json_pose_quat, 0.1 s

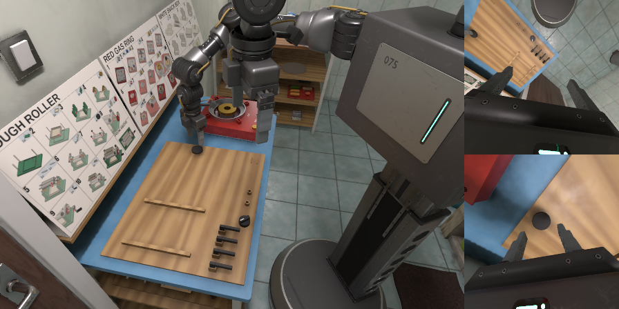R 483 -505 86, 0 0 -100, -39 92 0, 62. L 455 -47 487, 0 0 -100, 0 100 0, 110. Base. Camera 621 331 779, -24 -69 -69, -94 33 0
{"right": {"position": [0.483, -0.505, 0.086], "rotation": [0.002, 0.198, -0.980, -0.001], "gripper": 0.062}, "left": {"position": [0.455, -0.047, 0.487], "rotation": [0.000, 0.000, -1.000, 0.000], "gripper": 0.110}, "base": [0.000, 0.000, 0.000]}

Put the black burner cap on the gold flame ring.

{"right": {"position": [0.483, -0.505, 0.062], "rotation": [-0.001, 0.198, -0.980, -0.001]}, "left": {"position": [0.455, -0.048, 0.487]}}
